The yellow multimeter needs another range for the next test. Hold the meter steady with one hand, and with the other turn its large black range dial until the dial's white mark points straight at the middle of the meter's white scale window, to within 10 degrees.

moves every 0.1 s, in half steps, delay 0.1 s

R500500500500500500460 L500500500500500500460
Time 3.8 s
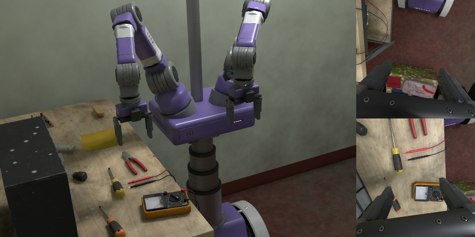C526 R455702618500600500592500540094e450616688 L548702642500600500592500539094e567619711

R504498496500500500460 L490504496497498503460
R512494490500498500460 L475510488493496507460
R525490479501494499500 L452518475489492515500
R536488467501492499460 L429526462484488520460
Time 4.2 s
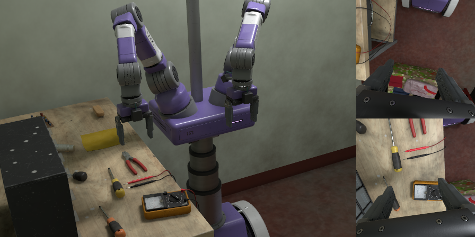C526 R458701616500600500591499541074e451617686 L543704640495600495590507542073e567620710

R542490460503492497460 L416530455480486525460
R545494457503492497468 L412532454477484525460
R545502460503492500500 L412532454476484526460
R545510460503492500500 L412530454477486528470
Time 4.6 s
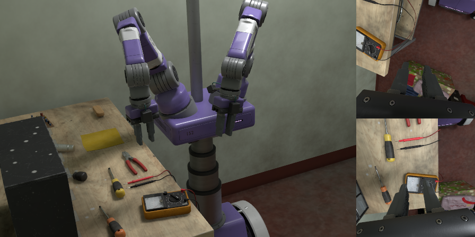C526 R466699608502600502589497546028e453620679 L527710631481596481583527548022e564622706

R542518460501492499500 L413530455477486528500
R540526463501492499500 L413532455478484526500
R536534467501492499500 L413530455478484526500
R533540470503492497500 L415530454476484526500
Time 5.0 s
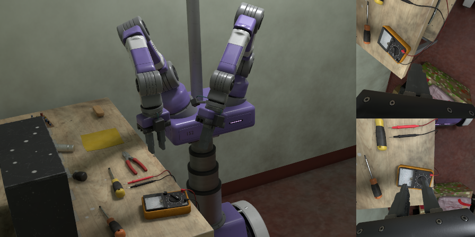C526 R476705599502600504585496552028e458627667 L506717620464585461569552551000e558627698

R530546473503490497500 L415530454476484526500
R527550476501490499500 L416530455476484526500
R522552479501492499500 L416530455477484528500
R519554482501492499500 L416532455477486528500
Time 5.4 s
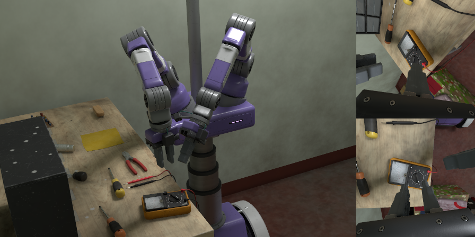C526 R481714595503600506582494557028e460632661 L491723611456571445553570548000e551633693

R516558485501492499500 L419532455476486526500
R514558488501492499500 L420532456476484526500
R511556491501492499500 L423532459478484526500
R508552491501492499500 L429532465480486522500e442576477
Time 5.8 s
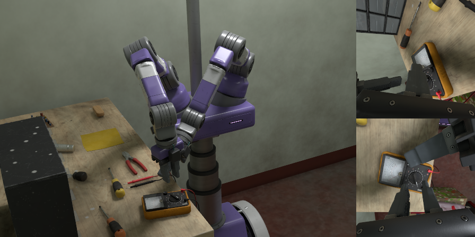C526 R485728592504600508578492562028e463641653 L471730601451549428531587539000e538651683

R507542493501494499500 L446526470484490518500e450564486
R504528496 L464518480488494513500e467548491
R503514500 L483510489493496507500e486528495
R500504500500500500500
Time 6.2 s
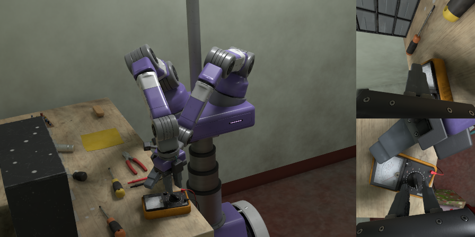C526 R486734590504599509576491564028e464645651 L463735596451538422520592532000e531660681

R500500500
hold
hold
R501506501 L500504500
R501514501 L500512500
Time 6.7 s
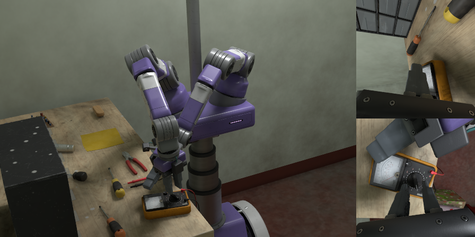C526 R486734590504599509576491564028e464645651 L463735596451538421520593532000e530662681

R500522503 L500520500
R500524503 L500524500
R500524503 L500522500
R501520501 L500520500
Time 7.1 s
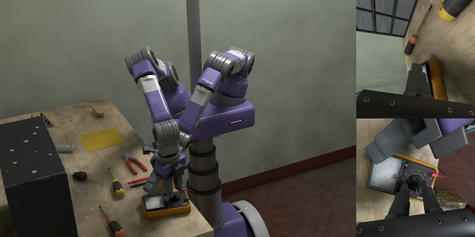C526 R486738591504599509576491564028e464647650 L463738596451538421520593532000e530664680

R501516501 L500518500
R500512500 L500516500
R500508500 L500518500
hold
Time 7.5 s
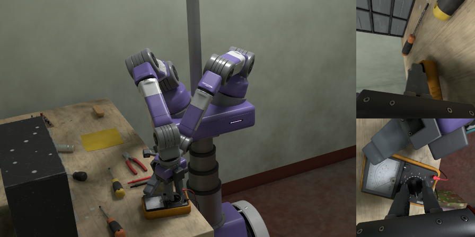C526 R486742592504599509576491564028e464648649 L463741596451536421519593531000e530667679

R500502497
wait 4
R498502496
hold
hold
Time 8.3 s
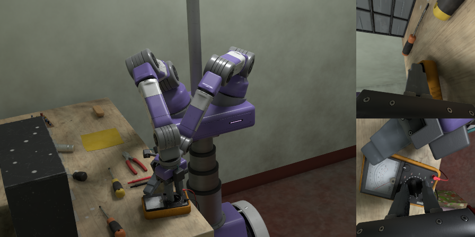C526 R486742591504599509576491564028e464649649 L463741596451536421519593530000e530667679

R500502497500500500481
hold
hold
hold
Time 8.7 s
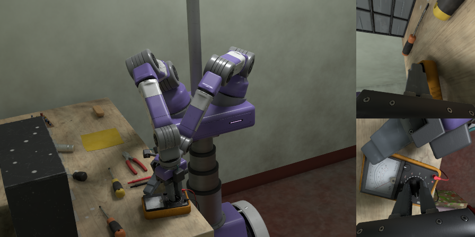C526 R486742591504600509576491564009e464649649 L463741596451536421519593530000e530667679

hold
R499502499501508501500
R499502499503522503500
R500502500504550504500
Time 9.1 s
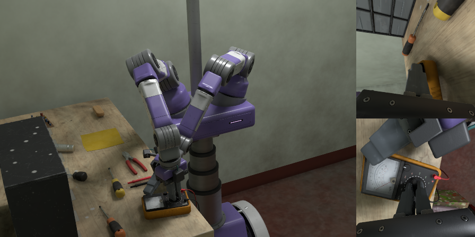C526 R486742591504599509581491559009e465649649 L463741596451536421519593530000e530667679

R500502500505582507500
R500502500505600510500
R500502500505606510500
R501502499505606510500
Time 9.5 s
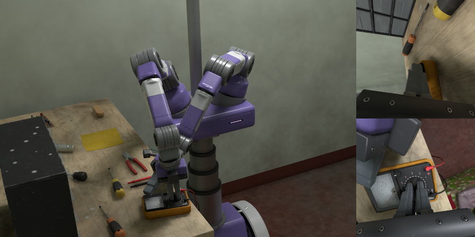C526 R486742591504600509600497495009e469647649 L463741596451536421519593530000e530667679

R501502499506606508500
R501502499506606508500
R501502499505606510500
R501502499505598510500e518498501
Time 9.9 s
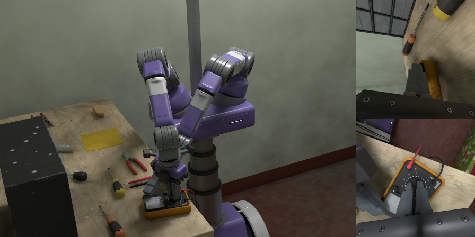C526 R486742591504599509574503433009e473646649 L463741596451536421519593530000e530667679

R501502499505588507500
R503502497503568506500 L500518500504500498500
R503502497502544504500
R503502497501524501500
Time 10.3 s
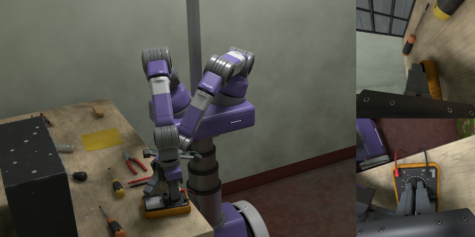C526 R486742591504600509522508403009e477646649 L463741596451535420519593530000e530667679

hold
hold
R503502497500498500515
hold
hold
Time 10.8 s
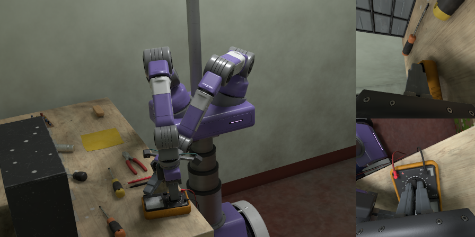C526 R486742591504599509517509402009e477646649 L463741596451535420519593530000e530667679

hold
hold
R497492497 L500510500
R496476496500500500540 L500498500504500498540
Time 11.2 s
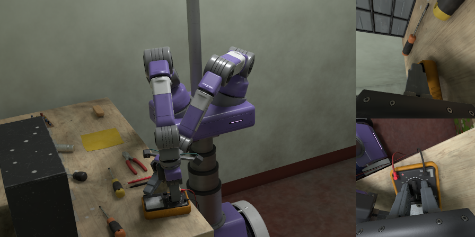C526 R486742591504599509518509402024e477646649 L463741596451536420519593530000e530667679

R497452494500500500540 L506474508504500498540
R498426493500500500540 L515444525501500499540
R498410493500500500540 L526428543500500500540
R497410492500500500527 L533426555500500500540
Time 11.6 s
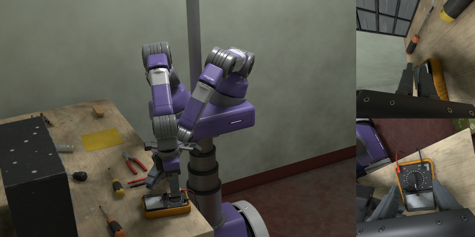C526 R486730590504599509518508402074e477642652 L465733600451537421520593532022e532660681

R497426492 L533436552500500500540
R497446494 L529450546500500500540
R499470499 L521472530500500500536e512460522
R499488499 L509488511e500482511
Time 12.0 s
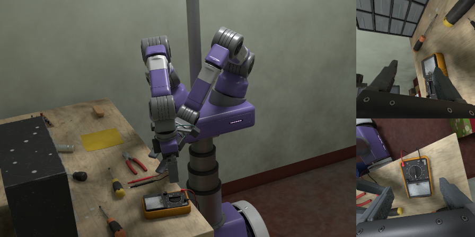C526 R485716589504599509517508402094e476638655 L472721610451537421519593531079e538644687

hold
L499500499
hold
hold
hold
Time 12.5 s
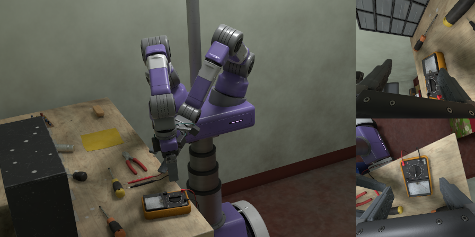C526 R485715588504599509518508402094e476637655 L472720611451537421520593531094e538642688

R501500501
hold
hold
hold
hold
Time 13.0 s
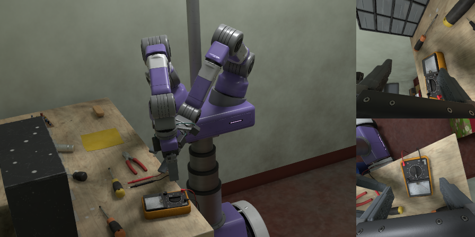C526 R485715589504599509518508402094e476637655 L472720611451537421520593531094e538642688

hold
hold
hold
hold
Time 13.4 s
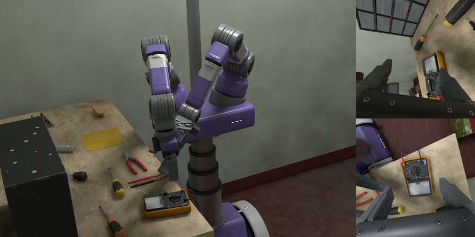C526 R485715589504599509518508402094e476637655 L472720611451537421520593531094e538642688

hold
hold
